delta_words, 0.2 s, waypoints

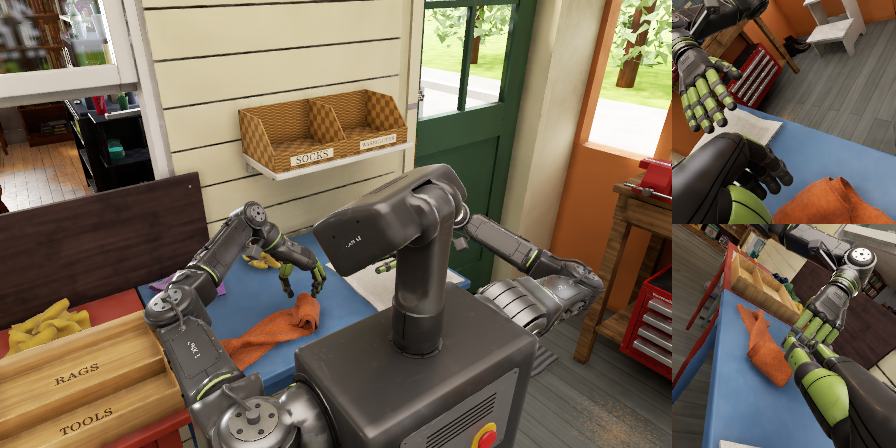R 119 645 929, -31 95 -6, -94 -31 -15, 30, tips 55 104 74, 27 143 96, 4 153 102, -18 145 98, -40 123 86. L -91 646 889, 2 100 1, -100 2 -6, 40, tips 15 -19 124, 21 -74 125, 4 -74 125, -13 -75 121, -28 -77 109. Base. Camera 1536, -1 46 89, 100 2 0

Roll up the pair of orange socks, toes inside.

R right 0 tipnear 1 close 1i500500500m500500500r500500500 L right 3 away 1 tipleft 1 open 1t500500500i500499500m500500500r500500500l500500500 B500500500
